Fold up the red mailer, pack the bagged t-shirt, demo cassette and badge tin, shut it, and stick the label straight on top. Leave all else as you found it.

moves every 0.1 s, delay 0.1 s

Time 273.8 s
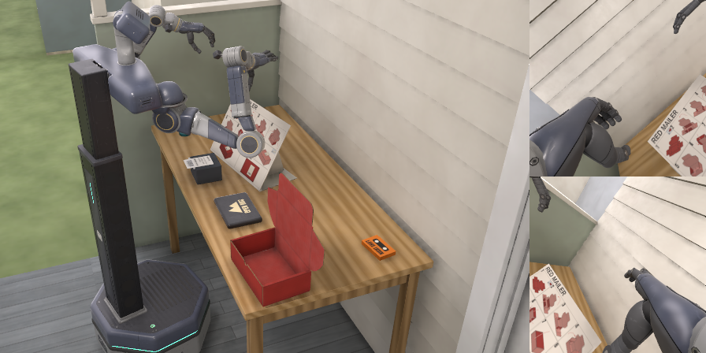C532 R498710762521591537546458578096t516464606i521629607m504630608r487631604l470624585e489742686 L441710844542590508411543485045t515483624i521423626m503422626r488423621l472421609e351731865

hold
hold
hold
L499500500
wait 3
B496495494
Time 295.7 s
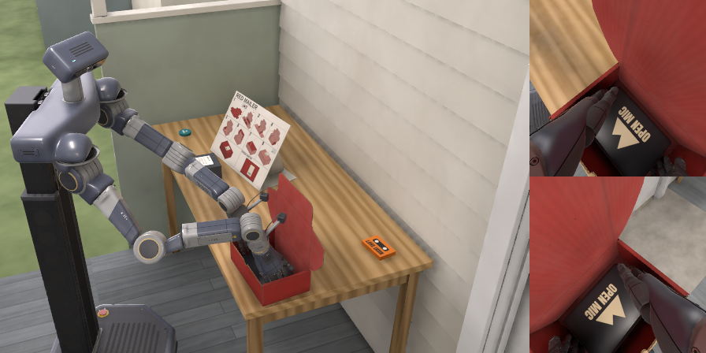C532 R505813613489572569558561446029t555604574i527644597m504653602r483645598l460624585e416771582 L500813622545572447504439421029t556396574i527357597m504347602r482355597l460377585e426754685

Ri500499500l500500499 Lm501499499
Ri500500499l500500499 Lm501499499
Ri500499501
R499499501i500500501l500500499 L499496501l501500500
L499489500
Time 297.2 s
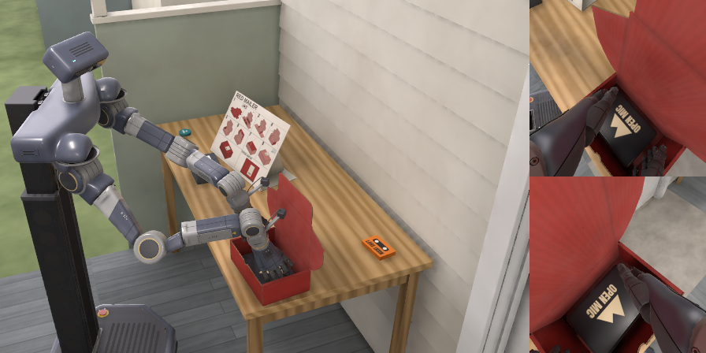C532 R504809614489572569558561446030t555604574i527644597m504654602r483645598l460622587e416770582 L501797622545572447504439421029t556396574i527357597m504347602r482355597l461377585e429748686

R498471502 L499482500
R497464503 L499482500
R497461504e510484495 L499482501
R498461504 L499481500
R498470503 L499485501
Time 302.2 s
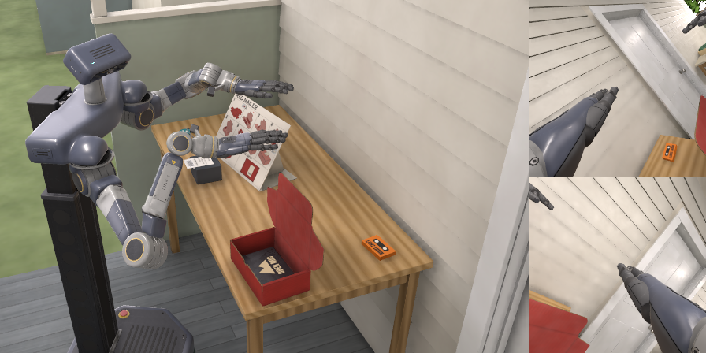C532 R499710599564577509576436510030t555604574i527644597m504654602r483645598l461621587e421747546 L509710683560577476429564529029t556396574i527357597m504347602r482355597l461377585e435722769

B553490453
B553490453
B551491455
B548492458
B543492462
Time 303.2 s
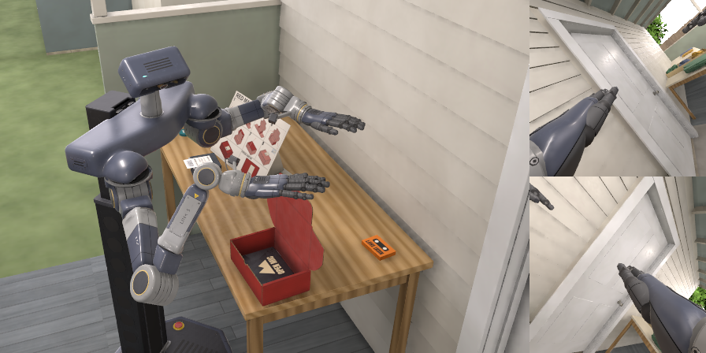C532 R520710542564577490576436488030t555604574i527644597m504654602r483645598l461621587e430747515 L555710620550577460441564548029t556396574i527357597m504347602r482355597l461377585e508722725

hold
hold
hold
hold
hold
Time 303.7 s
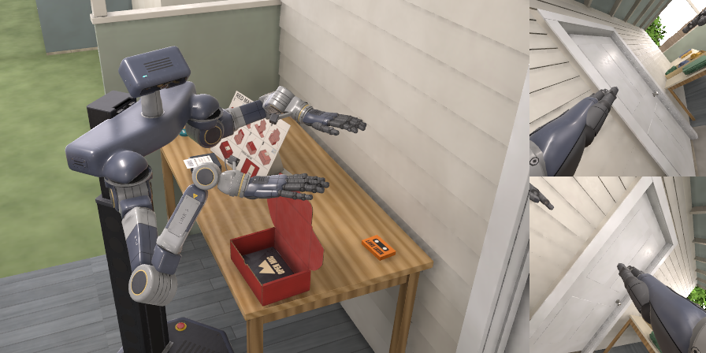C532 R519710542564576489575435487030t555604574i527644597m504654602r483645598l461621587e430747515 L555709619550576459441565549029t556396574i527357597m504347602r482355597l461377585e510722724

hold
hold
hold
hold
Li499500500
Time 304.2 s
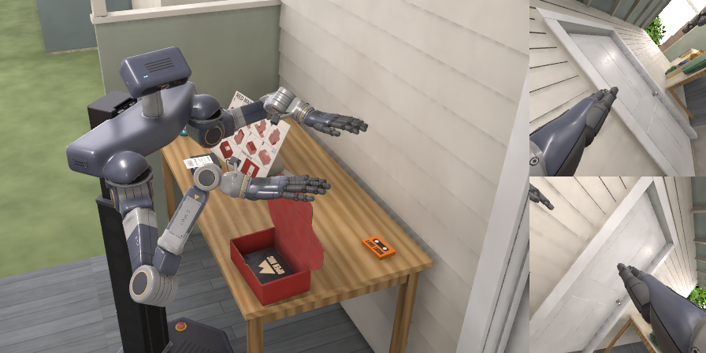C532 R520710541564576489575436487030t555604574i527644597m504654602r483645598l461621587e430747515 L555710619550576459441564549029t556396574i527357597m504347602r482355597l461377585e510722724

Lt511508504i499505506m500502503r500501501
Lt523533521i497512513m500513512r501506506l500501502
Lt514562538i496527522m499524518r503513512l503506507
Lt479585545i496527519m499537518r504525519l507512512
Lt441585530i497520512m500533512r504523515l509514513
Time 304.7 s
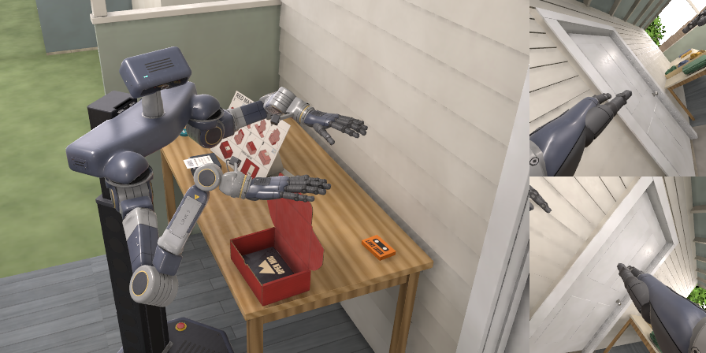C532 R520710541564576489575436487030t555604574i527644597m504654602r483645598l461621587e430747515 L556710619550577459441564549046t577426594i524370610m504360614r483361604l461379588e510722724

Lt446555512i498513506m500521505r502523511l507509508
Lt468529498r501514505
Lt488510497l502504503
hold
hold
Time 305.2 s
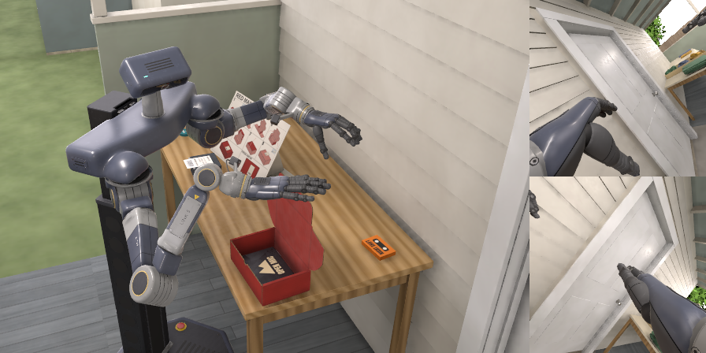C532 R520710541564576489575436487030t555604574i527644597m504654602r483645598l461621587e430747515 L555710619550577459441564549096t517511623i521393624m504393625r487392621l471395602e510722724

Ll501500500
hold
L500503501500499501500t500496501i500505501m500505500r500505500l500503502
L508519506500494504500t500492502i500506502m500501500l500504502
L517536511501488507500t500497501i500503501m500504500
L521544513501486509500e502516496
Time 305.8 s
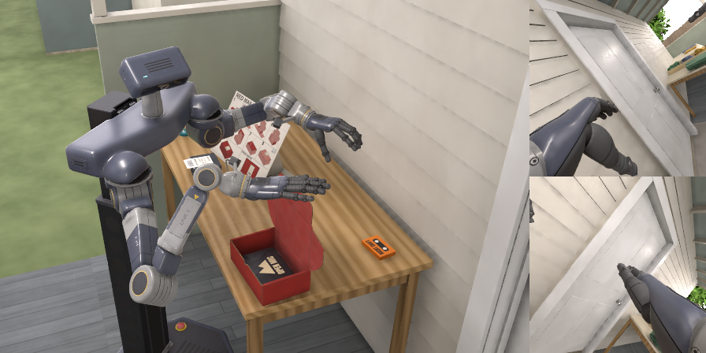C532 R520710541564576489575436487030t555604574i527644597m504654602r483645598l461621587e430747515 L558716621549579463435562545095t515507624i521398625m504396625r487397621l472399604e510724724

L521545513501485510500e502513497
L520545513501485509500l500501501e503516494
L520545513501486509500e503518492
L521545513501486510500l500499500e504516490
L521544513501485509500e504514491
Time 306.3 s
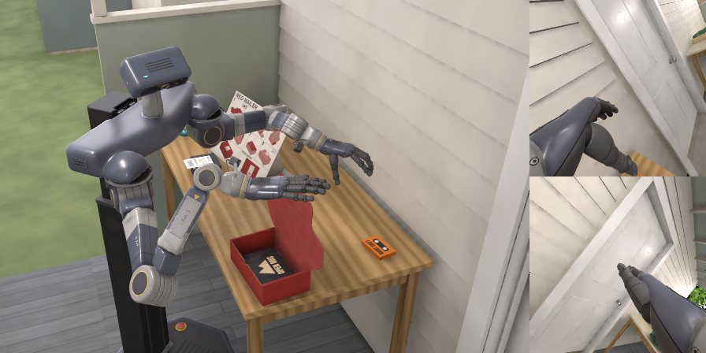C532 R520710541564576489575436487030t555604574i527644597m504654602r483645598l461621587e430747515 L570742628542588477415547525095t515508624i521398625m504398625r487398621l472400605e511733721

L521545513502485509500e505514489
L521545513502485509500e505514488
L521544513501485509500e505514486
L521544514501486509500e505514485
L521545513501486509500e506512483
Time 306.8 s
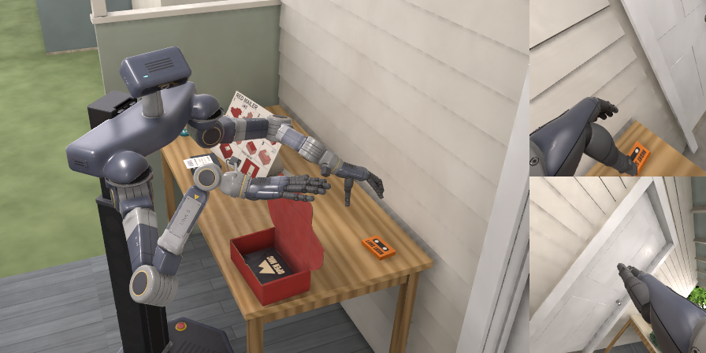C532 R520710541564576489575436487030t555604574i527644597m504654602r483645598l461621587e430747515 L582767636530595489405530500095t515508624i521398625m504398625r487398621l472399604e514741715

L521544513501485509500
L521544514501485509500
L522545514501486509500
L522544513501486509500e508508474
L521544513501485509500e509504471
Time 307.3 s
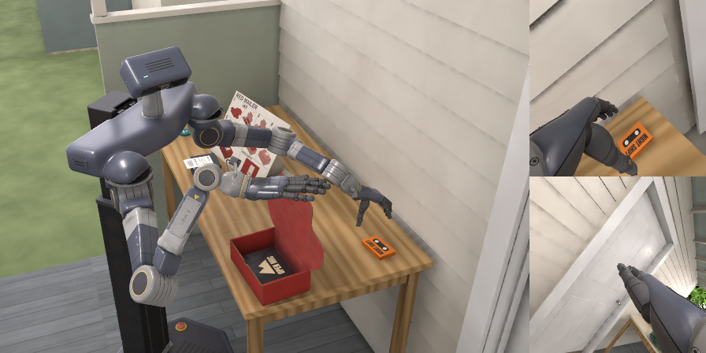C532 R520710541564576489575436487030t555604574i527644597m504654602r483645598l461621587e430747515 L595793643513599497404512474095t515508624i521398625m504398625r487398621l472399604e516749705

L521544513501485509500
L520541512501487508500
L512525508500492504500
hold
hold
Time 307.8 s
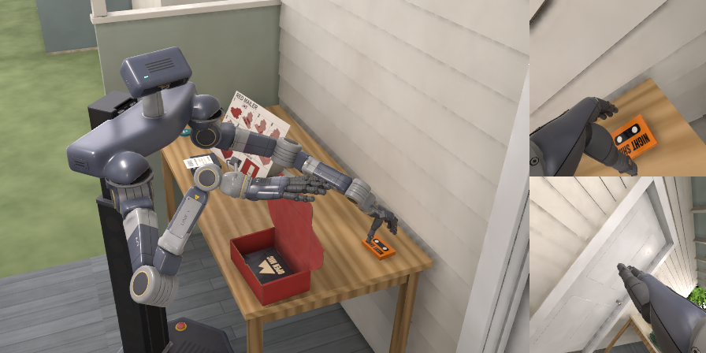C532 R520710541563577489575436487030t555604574i527644597m504654602r483645598l461621587e430747515 L604813649500600500411500453095t515508624i521398625m504398625r487398621l472399604e520751689

L499498501
L499500501500500500500
L499507501
L498514501
L497518502
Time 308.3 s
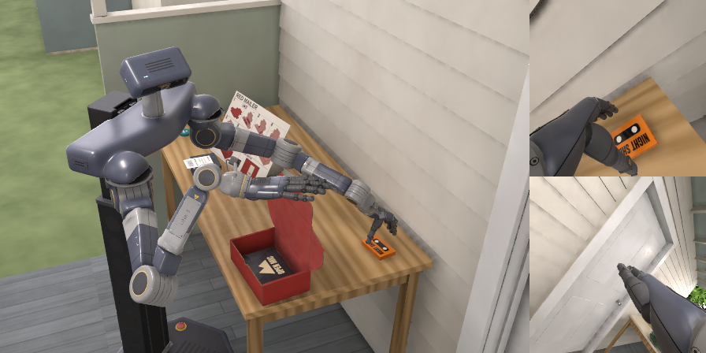C532 R520710541564576489575436487030t555604574i527644597m504654602r483645598l461621587e430747515 L603815649500600500411500454095t515508624i521398625m504398625r487398621l472399604e520752688

L497517503500499500500
L498515502
L499512501
L498511500
L498511500
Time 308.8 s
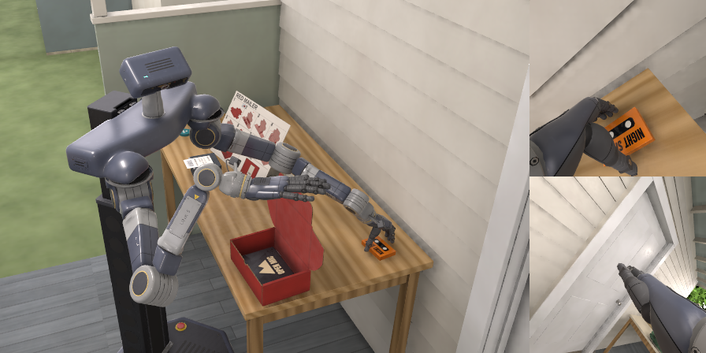C532 R520710541564576489575436487030t555604574i527644597m504654602r483645598l461621587e430747515 L603824650500600500412500453095t515508624i521398625m504398625r487398621l472399604e518756686

L499506500
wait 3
L499499501
hold
L500499501
hold
